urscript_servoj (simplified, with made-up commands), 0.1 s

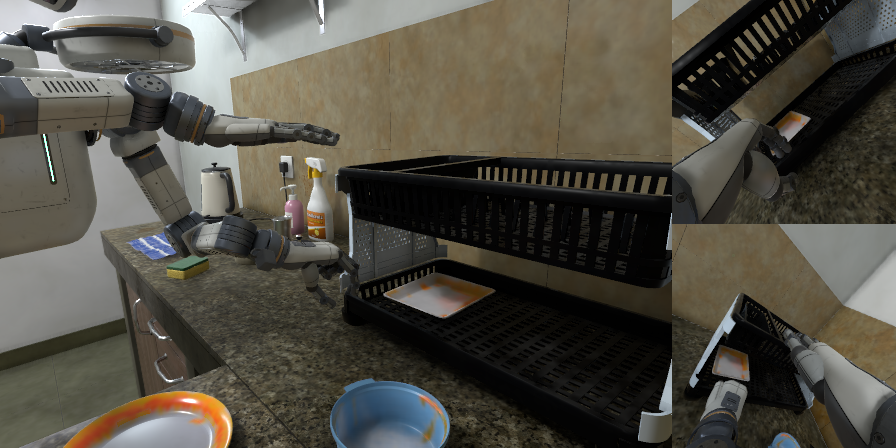R joints 88 -5 -87 90 -140 45 -123, 407 283 334, 23 40 -89, 48 75 46, 29, tips 55 104 74, 27 143 97, 5 153 102, -17 142 101, -40 123 85. L joints 1 21 -7 106 -38 -84 71, 430 383 111, 20 38 -91, -41 -81 -42, 30, tips 15 -24 124, 23 -70 126, 7 -69 125, -9 -41 66, -22 -39 59. Torso joints 822. Camera 904 -139 414, -66 72 -23, 74 67 -5
right: servoj([1.5393, -0.0892, -1.5217, 1.5633, -2.4436, 0.7858, -2.1481])
right: rq_move(177)
right: set_thumb([0.055, 0.104, 0.074])
right: set_index([0.027, 0.143, 0.097])
right: set_middle([0.005, 0.153, 0.102])
right: set_ring([-0.017, 0.142, 0.101])
right: set_little([-0.040, 0.123, 0.085])
left: servoj([0.0139, 0.3669, -0.1200, 1.8528, -0.6579, -1.4594, 1.2455])
left: rq_move(174)
left: set_thumb([0.015, -0.024, 0.124])
left: set_index([0.023, -0.070, 0.126])
left: set_middle([0.007, -0.069, 0.125])
left: set_ring([-0.009, -0.041, 0.066])
left: set_little([-0.022, -0.039, 0.059])
set_torso([0.822])

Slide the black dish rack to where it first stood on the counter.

halt
